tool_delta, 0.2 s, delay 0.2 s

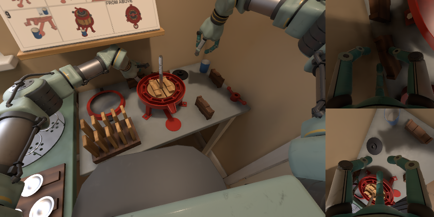R 183 313 611, -14 93 34, 36 37 -86, 41, tips 0 -29 146, 25 14 147, -25 15 147. L -147 458 604, 14 80 58, 56 42 -72, 48, tips 0 32 147, 27 -16 146, -28 -16 147. Base. Head -11 51. Camera 523, 0 78 62, 100 0 0

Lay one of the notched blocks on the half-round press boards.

R500500500500500500499t500500500i500501500m500500500 L494509514477495495501t500500500i500500500m500499500
